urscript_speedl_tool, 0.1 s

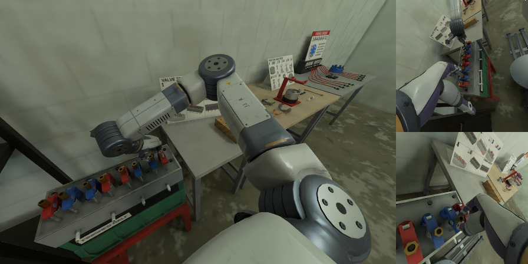R -193 425 348, -1 100 0, 36 0 93, 5, tips 14 32 124, 17 58 125, 7 45 63, -10 43 56, -22 42 51. L -449 230 9, 0 100 1, -50 0 -87, 96, tips 15 12 123, 21 -106 124, 4 -106 125, -13 -107 122, -28 -104 102. Base. Head -40 40. Camera 550, 0 64 76, 100 0 0

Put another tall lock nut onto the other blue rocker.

speedl(in_tool([0.000, 0.000, 0.000, -0.03, -0.03, -0.13]), a=5) # right
rq_move(245) # right
set_thumb([-0.008, -0.051, 0.010]) # right
set_index([-0.001, 0.050, 0.010]) # right
set_middle([0.000, 0.000, 0.000]) # right
set_ring([0.000, 0.000, 0.000]) # right
set_little([0.000, 0.000, 0.000]) # right
speedl(in_tool([0.000, 0.000, 0.000, 0.00, 0.00, 0.00]), a=5) # left
rq_move(0) # left
set_thumb([0.000, 0.000, 0.000]) # left
set_index([0.000, 0.000, 0.000]) # left
set_middle([0.000, 0.000, 0.000]) # left
set_ring([0.000, 0.000, 0.000]) # left
set_little([0.000, 0.000, 0.000]) # left
set_base([0.000, 0.000, 0.00])
set_head([0.00, 0.00])
